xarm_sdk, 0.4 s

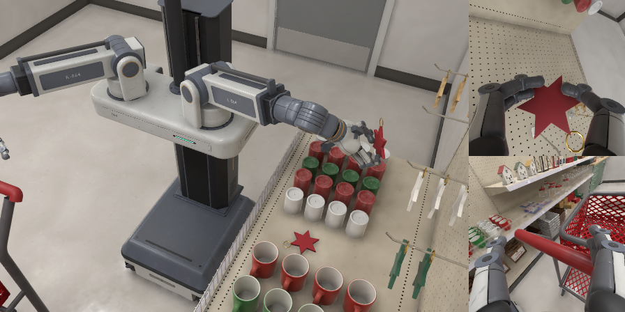R 591 -251 368, 72 63 -29, 63 -77 -13, 126, tips 0 -75 146, 12 74 147, -12 74 147. L 105 702 394, -48 65 -59, -88 -39 27, 31, tips 0 29 131, 12 -11 128, -12 -26 132. Camera 996 720 1198, -63 -31 -71, -44 90 0
right.set_servo_cartesian([590.5, -251.4, 367.7, -155.7, -71.4, 16.0])
right.set_gripper_position(850)
right.move_thumb(0.0, -74.9, 145.6)
right.move_index(11.5, 73.6, 146.7)
right.move_middle(-11.5, 73.6, 146.7)
left.set_servo_cartesian([105.3, 701.8, 394.3, 155.4, 49.3, -85.0])
left.set_gripper_position(206)
left.move_thumb(0.0, 29.3, 131.4)
left.move_index(11.5, -11.2, 127.9)
left.move_middle(-11.5, -25.7, 132.4)

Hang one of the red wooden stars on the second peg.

right.set_servo_cartesian([590.4, -251.2, 367.7, -155.6, -71.4, 15.9])
left.set_servo_cartesian([95.2, 704.5, 434.0, 135.2, 44.9, -107.8])
left.set_gripper_position(109)
left.move_thumb(0.0, 18.4, 126.3)
left.move_index(11.5, -11.3, 127.6)
left.move_middle(-11.5, -10.7, 125.4)
